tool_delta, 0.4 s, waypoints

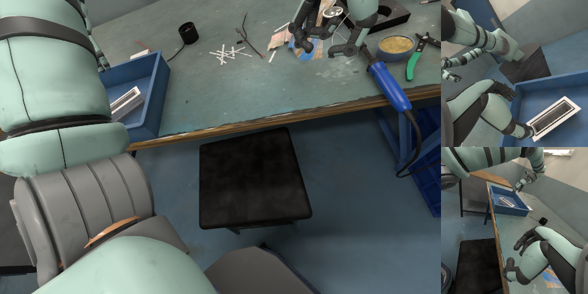R 76 191 229, -22 93 -28, -74 2 67, 10, tips 14 24 91, 14 56 91, 5 36 62. L -374 196 415, -19 97 -15, -59 1 81, 63, tips 12 -2 105, 17 -77 105, 3 -77 106. Camera 356, -26 83 50, 95 30 0

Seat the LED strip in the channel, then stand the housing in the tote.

done
